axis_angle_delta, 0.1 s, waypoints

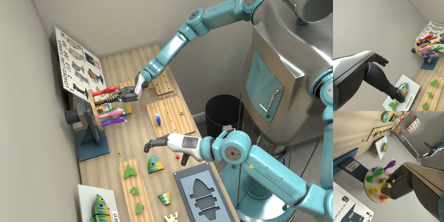R 627 -261 177, 100 -1 4, 1 100 10, 3, tips 17 33 124, 16 58 125, 6 45 63. L 534 186 363, 45 -25 -86, -74 43 -52, 96, tips 15 12 123, 21 -106 124, 4 -106 125. Base. Camera 622 674 1182, -13 -61 -78, -95 30 -8

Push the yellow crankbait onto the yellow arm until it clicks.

right position: 1.1 -0.2 0.0; rotation: -0.96 0.21 -0.19 0.6; gripper: 0.0; thumb: 0.4 3.4 -1.6; index: 0.7 -3.3 -1.8; middle: 0.0 0.0 0.0
left position: 0.1 0.0 -0.1; rotation: 0.50 0.82 -0.27 0.3
base: 0.0 0.0 0.0
